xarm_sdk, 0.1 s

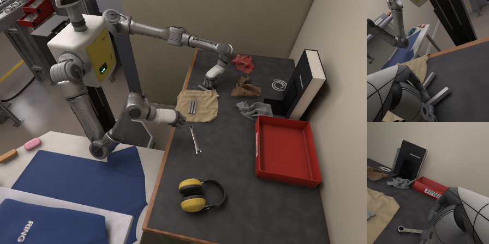R 608 -274 1022, 31 26 -91, 94 2 33, 8, tips 17 34 123, 18 69 124, 7 47 80, -11 44 71. L 719 123 926, 7 -8 -99, 75 66 0, 0, tips 18 -40 122, 19 -63 123, 7 -47 73, -11 -45 65. Base. Camera 775 -879 1820, -14 61 -78, 98 22 -1
right.set_servo_cartesian([608.0, -274.1, 1022.2, 160.3, -14.0, 96.1])
right.set_gripper_position(64)
right.move_thumb(16.9, 33.6, 122.6)
right.move_index(18.0, 68.7, 123.8)
right.move_middle(6.6, 46.6, 80.2)
right.move_ring(-10.7, 43.5, 70.9)
left.set_servo_cartesian([719.4, 122.7, 926.5, 179.9, 6.0, 131.4])
left.set_gripper_position(0)
left.move_thumb(17.9, -39.7, 122.3)
left.move_index(18.9, -62.7, 123.2)
left.move_middle(7.3, -46.9, 73.0)
left.move_ring(-10.9, -44.7, 64.9)
base.move(0.0, 0.0, 0.0)

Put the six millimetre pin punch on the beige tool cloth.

right.set_servo_cartesian([607.9, -273.8, 1022.3, 160.2, -14.0, 96.1])
right.set_gripper_position(66)
right.move_thumb(16.8, 33.5, 122.5)
right.move_index(17.8, 68.5, 123.6)
right.move_middle(6.2, 47.4, 80.1)
right.move_ring(-10.7, 43.7, 70.8)
left.set_servo_cartesian([717.1, 124.9, 929.8, 180.0, 6.0, 131.4])
left.move_thumb(17.7, -43.6, 120.3)
left.move_index(19.7, -58.5, 121.4)
left.move_middle(7.3, -46.9, 72.9)
left.move_ring(-10.9, -44.7, 64.8)
base.move(0.1, -0.2, 0.0)
